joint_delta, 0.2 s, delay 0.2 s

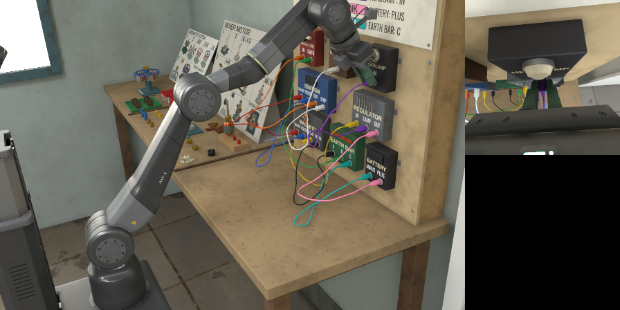R joints 7 45 8 4 94 -6, 756 -135 1175, 56 1 -83, 1 -100 0, 13. Torso joints 261. Base. Camera -46 -1096 1541, 36 83 -42, 91 -42 -6

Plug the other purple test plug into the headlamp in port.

R502484533505475500513 B501500500
